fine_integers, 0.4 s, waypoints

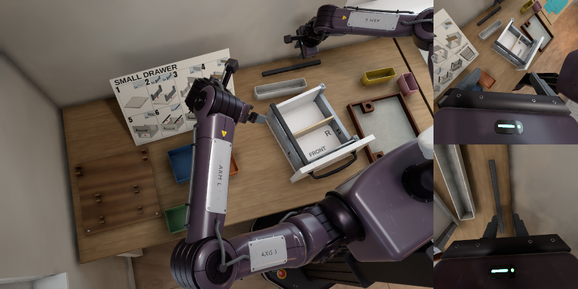R 645 -228 127, 24 -7 -97, 93 -28 25, 34. L 432 191 438, -1 -54 -84, -89 -38 26, 110. Base. Camera 137 452 1261, 28 -17 -94, -50 -86 1
64517,-22804,12678,23467,17521,2291,3365,43184,19084,43762,22336,-13743,3855,11000,0,0,0

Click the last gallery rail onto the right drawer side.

64604,-22680,1350,23413,17485,2293,3365,43211,19089,43748,22332,-13739,3852,11000,-6,-4,2
